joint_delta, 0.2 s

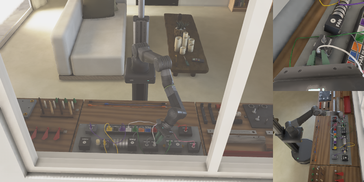R joints -22 80 34 -37 65 97, 828 119 78, 27 -48 -84, -87 -50 0, 19. Torso joints 524. Base. Camera 1991 12 1422, -78 -2 -63, -3 100 0

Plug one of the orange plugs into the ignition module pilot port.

R489456524513514480500 B500500500
